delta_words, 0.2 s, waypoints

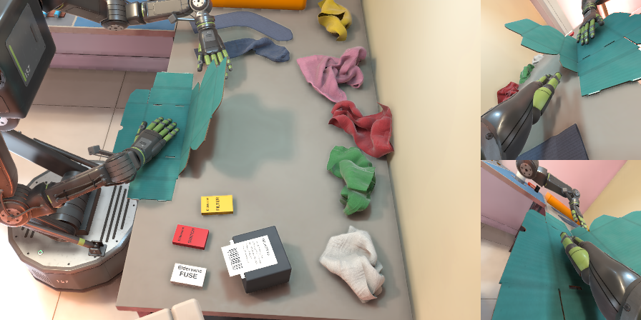R -257 1125 898, 11 92 38, 38 -39 84, 24, tips 56 103 74, 26 140 101, 2 146 109, -19 139 104, -40 123 85. L -97 1095 1210, 7 96 -25, -27 26 93, 30, tips 56 -104 74, 27 -143 97, 4 -153 102, -18 -145 98, -40 -123 85. Base. Camera 1853, 0 79 61, 100 0 0

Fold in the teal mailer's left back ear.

R right 9 near 32 ccw 9 tipleft 1 open 5i501503496m502507493r501506493l500500501 L left 4 down 4 away 18 cw 2 close 1t500500500i500501500m500500500r500499500l500500500 B500500500
